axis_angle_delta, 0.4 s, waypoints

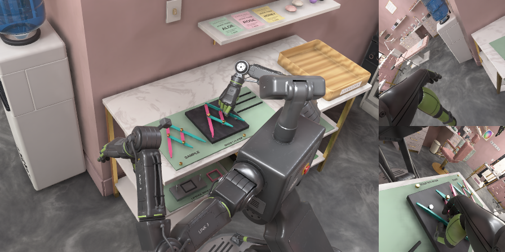R 408 -364 38, 0 0 -100, -14 99 0, 11, tips 17 28 106, 18 66 108, 6 43 74, -10 40 66, -21 39 60. L 344 373 357, 0 0 -100, -100 0 0, 96, tips 15 12 123, 21 -106 124, 4 -106 125, -13 -107 122, -28 -104 102. Base. Camera -252 913 1289, 41 -60 -69, -78 -62 7

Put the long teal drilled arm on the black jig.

right position: 0.0 -0.5 -0.4; gripper: 1.1; thumb: 0.0 0.0 0.1; index: 0.0 -0.1 0.0; middle: 0.0 0.0 0.0; ring: 0.0 0.0 0.0; little: 0.0 0.0 0.0
left position: 0.0 0.0 0.0; rotation: -1.00 -0.03 0.01 0.1
base: 0.0 0.0 0.0
